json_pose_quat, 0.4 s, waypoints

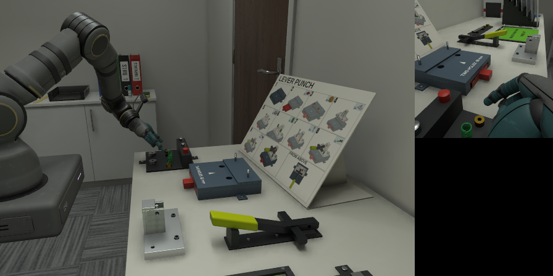R 399 260 66, 70 0 -72, 1 -100 1, 55, tips 13 -8 104, 12 82 105, 5 37 63. Base. Camera 365 -678 385, 18 93 -31, 98 -20 -1
{"arm": {"position": [0.399, 0.260, 0.066], "rotation": [0.003, 0.927, 0.008, 0.375], "gripper": 0.055, "thumb": [0.013, -0.008, 0.104], "index": [0.012, 0.082, 0.105], "middle": [0.005, 0.037, 0.063]}, "base": [0.000, 0.000, 0.000]}

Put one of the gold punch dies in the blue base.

{"arm": {"position": [0.405, 0.241, 0.058], "rotation": [0.013, 0.966, 0.107, 0.235], "gripper": 0.028, "thumb": [0.012, 0.011, 0.091], "index": [0.013, 0.063, 0.091]}}
